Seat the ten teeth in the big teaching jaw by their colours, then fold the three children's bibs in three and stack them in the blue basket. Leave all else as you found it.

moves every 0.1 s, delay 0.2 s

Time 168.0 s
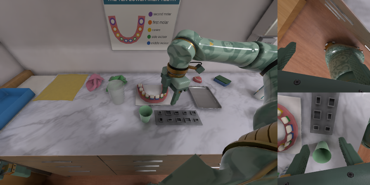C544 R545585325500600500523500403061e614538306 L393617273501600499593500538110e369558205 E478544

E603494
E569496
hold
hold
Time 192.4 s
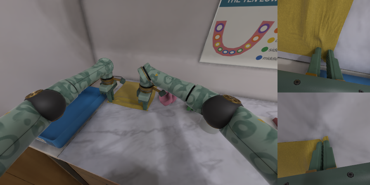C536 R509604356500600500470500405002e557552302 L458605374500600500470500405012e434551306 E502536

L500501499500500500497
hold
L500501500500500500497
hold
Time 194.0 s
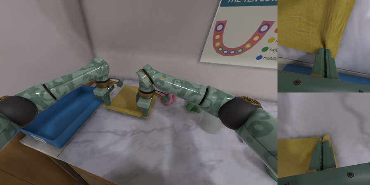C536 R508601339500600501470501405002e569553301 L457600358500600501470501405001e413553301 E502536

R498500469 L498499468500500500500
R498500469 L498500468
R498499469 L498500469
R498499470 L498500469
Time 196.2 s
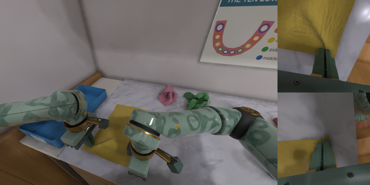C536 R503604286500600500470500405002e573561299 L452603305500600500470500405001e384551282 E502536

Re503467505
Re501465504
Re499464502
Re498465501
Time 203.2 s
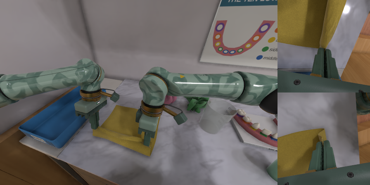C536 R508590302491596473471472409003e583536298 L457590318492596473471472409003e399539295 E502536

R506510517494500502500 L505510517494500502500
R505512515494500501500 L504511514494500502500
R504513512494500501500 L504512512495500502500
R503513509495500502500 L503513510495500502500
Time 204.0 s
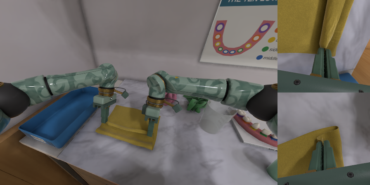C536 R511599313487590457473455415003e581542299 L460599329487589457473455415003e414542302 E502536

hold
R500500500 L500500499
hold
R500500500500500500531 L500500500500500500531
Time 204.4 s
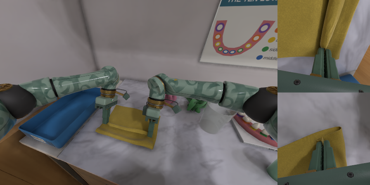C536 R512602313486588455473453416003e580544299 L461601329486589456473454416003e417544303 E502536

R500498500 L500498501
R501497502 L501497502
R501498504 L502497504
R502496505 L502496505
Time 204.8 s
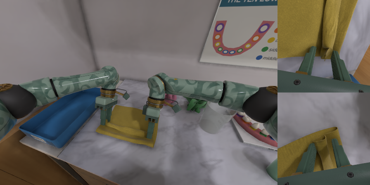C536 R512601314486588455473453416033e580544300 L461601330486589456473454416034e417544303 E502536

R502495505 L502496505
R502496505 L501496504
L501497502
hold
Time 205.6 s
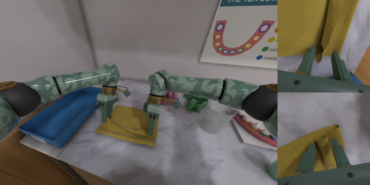C536 R513600316486588455473453416034e579542300 L462599332486589456473454416034e420543304 E502536

hold
R498497498504500499490 L500497497503500499490
R496494497508500497474 L500494495508500498474
R495490495513500496500 L500490492512500496500
R494489494516500496495 L500490490515500495495e470504489
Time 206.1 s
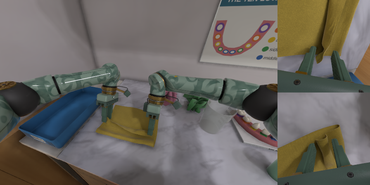C536 R512599316487590458473456414013e580541299 L462599332487590458473457414009e416543303 E502536

R494495493516500495500 L499495489516500495500
R495502492516500494500 L498502489517500495500
R496508491516500495500 L498508490516500495500
R497511492515500496500 L498512491514500495500
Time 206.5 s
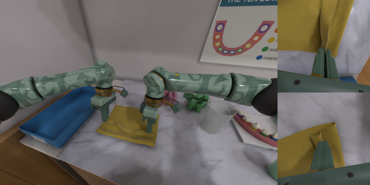C536 R510597314494598480471479407000e581536299 L462596328493598480470479407002e404545298 E502536

R500513498511500497500 L500514497510500496500
R502513505506500498500 L501514504507500498500
R504508512503500499500 L504509511
R505502516 L505503516
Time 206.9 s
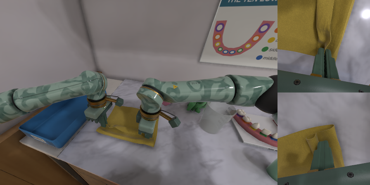C536 R509602312499600499470499405000e580536299 L461601326500600498470498405002e397552294 E502536

R506499518 L506501518
R506499519 L506500519
R506500519 L506500518
R506500518 L506500518
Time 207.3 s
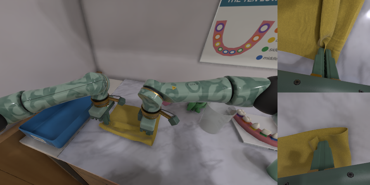C536 R511603319500600500470500405000e580536299 L463603332500600499470499405002e402553296 E502536

R505500514 L505500515
R504499511 L503500511
R502499506 L502500506
hold
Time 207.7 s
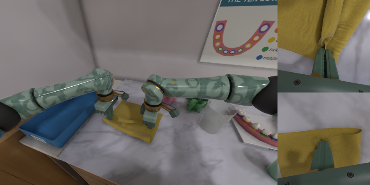C536 R514603326500600500470500405000e580536299 L466603339500600499470499405002e407553299 E502536

hold
hold
R500496499
R500491499500500500536
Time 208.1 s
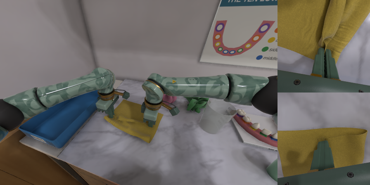C536 R514603327500600500470500405000e580536299 L466603341500600500470500405002e407553299 E502536

R501487498
R503485497
R504487496
R503491497
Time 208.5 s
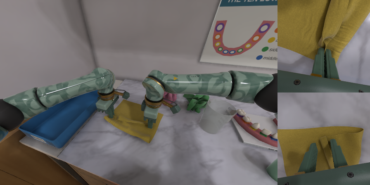C536 R515598326500600500470500405036e581533299 L466603341500600500470500405002e407553299 E502536

R502495498
hold
hold
hold
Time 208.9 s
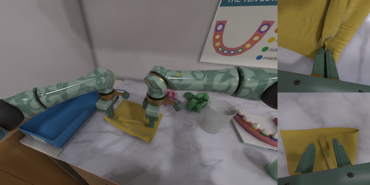C536 R515596326500600500470500405036e582532298 L466603341500600500470500405002e407553299 E502536

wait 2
R498507500
R497515499
R498516499
R499513499
R500508499
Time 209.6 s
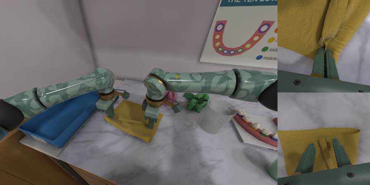C536 R515600326500600500470500405036e581534299 L466603340500600500470500405002e407553299 E502536

R500506499
hold
hold
hold
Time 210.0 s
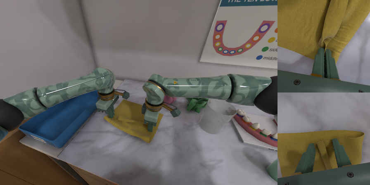C536 R515604325500600500470500405036e581536299 L466603341500600500470500405002e407553299 E502536

R500499500500500500497
R500499500500500500496
hold
R500500499500500500497
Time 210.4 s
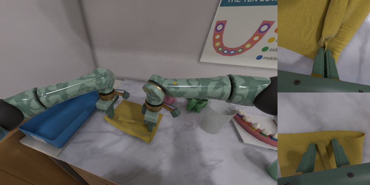C536 R515604326500600500470500405032e581536299 L466603341500600500470500405002e407553299 E502536

hold
R500500500500500500497
R500499500
R500499499500500500497
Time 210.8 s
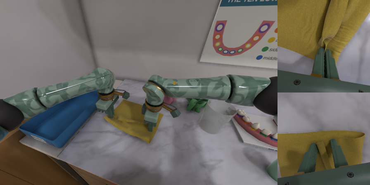C536 R515604326500600500470500405026e581536299 L466603341500600500470500405002e407553299 E502536

hold
R500499500500500500497
hold
R500500499500500500497
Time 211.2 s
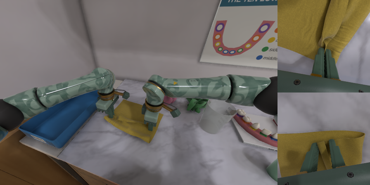C536 R515604326500600500470500405020e581536299 L466603341500600500470500405002e407553299 E502536

R500500499
R500500500500500500497
R500499500
R500499499500500500497
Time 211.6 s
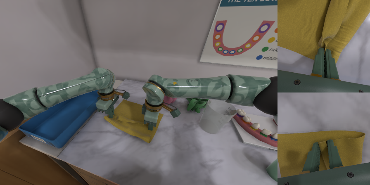C536 R515604326500600500470500405014e581536299 L466603341500600500470500405002e407553299 E502536

hold
hold
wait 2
R499496495 L498497496
R497492491 L496493491
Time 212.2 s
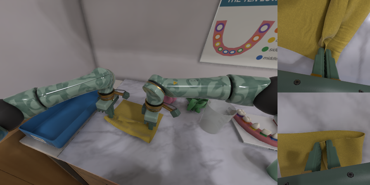C536 R515604326500600500470500405012e581536299 L466603341500600500470500405002e407553299 E502536

R495488486 L495488487
R494485482 L494485484
R495484481 L494484482
R494484481 L493485482
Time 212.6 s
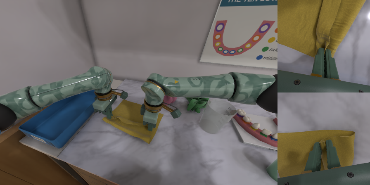C536 R513599320500600500470500405012e581533299 L464599336500600500470500405002e403550297 E502536

R494485480 L493486481
R493487479 L493489480
R493491477 L493492479
R493496476 L492497478
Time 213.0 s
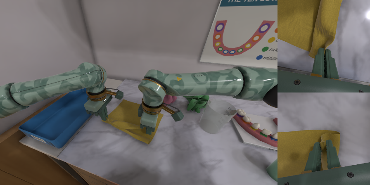C536 R510593312500600500470500405012e581530298 L461593328500600500470500405002e397546294 E502536

R493501477 L492501478
R492504477 L492504478
R492507477 L492506478
R492508476 L492507478
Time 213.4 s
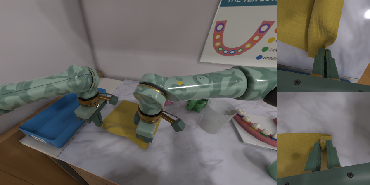C536 R507593302500600500470500405012e579530299 L457593318500600500470500405002e391545290 E502536

R493508477e492510503 L492508479
R493508477 L492508479
R493509477 L493509479
R493510478 L493509479
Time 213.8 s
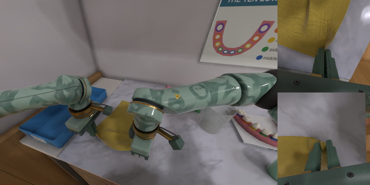C536 R504597292500600500470500405012e576534300 L454597309500600500470500405002e386547285 E502536

R493511478 L493510479
R494511479 L494510480
R495509482 L495508483
R496507487 L497506487e494508493
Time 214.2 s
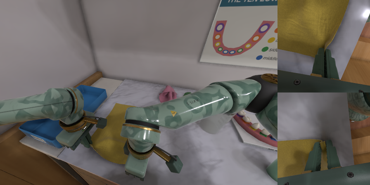C536 R501601284500600500470500405012e572536301 L451600302500600500470500405002e383548282 E502536

R498503493 L499503493
hold
hold
hold
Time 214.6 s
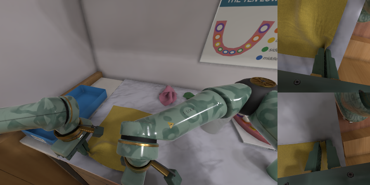C536 R500603280500600500470500405012e569539302 L450603297500600500470500405002e380551279 E502536

R500500499500500500526 L500500499501500499536
hold
L499499500500500500500
R500499500
L500500500
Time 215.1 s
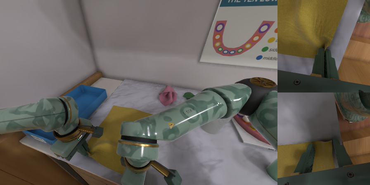C536 R500603280500600500470500405038e569539302 L450603297501600500470500405003e380551279 E502536

hold
hold
hold
R500490500 L500490499
R500480501 L501480501
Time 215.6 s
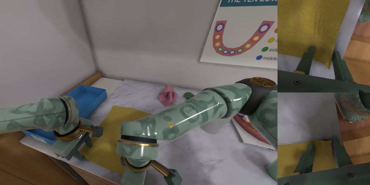C536 R500603280500600500470500405038e569539302 L450603297500600500470500405038e380551279 E502536

R503474509 L503473509
R507474519 L505473518
R511483530 L508482529
R513493537 L510493536
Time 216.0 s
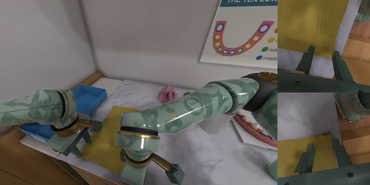C536 R501595283500600500470500405038e572532301 L451594300500600500470500405038e382545281 E502536

R513499541 L510499539
R513499541 L510500540
R513499540 L510499540
R514499540 L510500540
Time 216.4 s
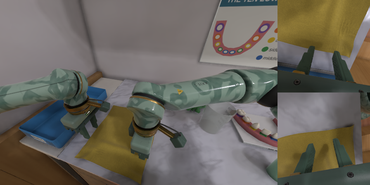C536 R506592299500600499470499405038e579530299 L455591315500600499470499405038e390545288 E502536

R514503539 L510504539
R512507537 L510508536
R509514527 L507514526
R505517515 L504517514
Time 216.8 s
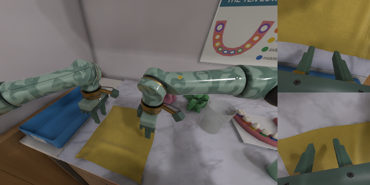C536 R512593316500600499470499405038e582530298 L459592332500600499470499405038e399546295 E502536

R502511505 L502512505
R500503500 L501504501
hold
R500500499
